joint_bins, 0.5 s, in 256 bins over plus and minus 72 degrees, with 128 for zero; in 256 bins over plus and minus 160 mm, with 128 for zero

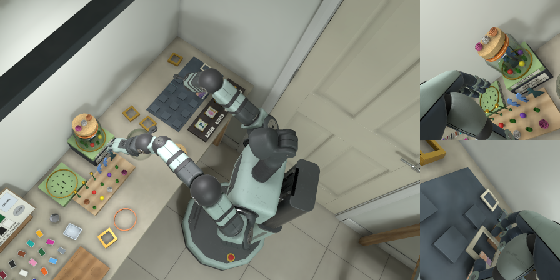R joints 126 6 -23 106 23 -19 82, 402 -482 43, 0 0 -100, -30 -95 0, 26, tips 13 13 91, 14 66 91, 5 36 55, -8 35 49. L joints 152 -5 32 93 29 -23 7, 561 36 267, 0 0 -100, -100 0 0, 81, tips 13 10 103, 18 -89 104, 3 -89 105, -11 -90 102. Torso joints 702. Base. Camera 278 449 1526, -1 -41 -91, -95 -28 14

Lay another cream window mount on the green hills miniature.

139 129 125 170 128 160 135 34 128 128 128 128 128 128 128 129 127 128 129 127 128 128 128 128 128 128 128 255 128 128 128 128 128 128 128 128 128 128 128 128 128 128 128 128
